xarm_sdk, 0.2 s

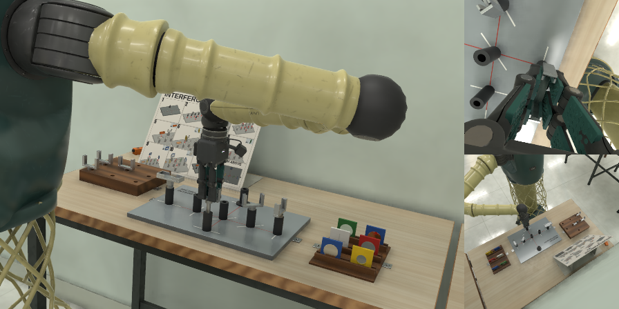R 514 -240 110, 0 0 -100, -100 -7 0, 14. Base. Camera -590 -910 590, 84 47 -28, 51 -86 9
arm.set_servo_cartesian([514.3, -240.0, 110.0, 180.0, 0.1, -85.8])
arm.set_gripper_position(103)
base.move(0.0, 0.0, 0.0)

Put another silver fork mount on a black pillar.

arm.set_servo_cartesian([514.2, -239.5, 99.7, 180.1, 0.0, -85.8])
arm.set_gripper_position(0)
